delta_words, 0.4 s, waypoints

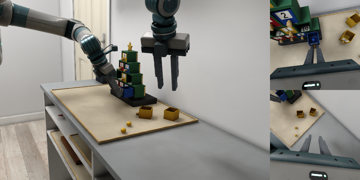R 108 188 763, 16 93 34, 91 0 -42, 34. L -67 324 1115, 44 86 26, 50 1 -87, 11. Base. Camera 395, 1 26 96, 100 -3 0

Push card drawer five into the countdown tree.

R right 0 L right 40 away 23 tipaway 0 close 11 B500500500
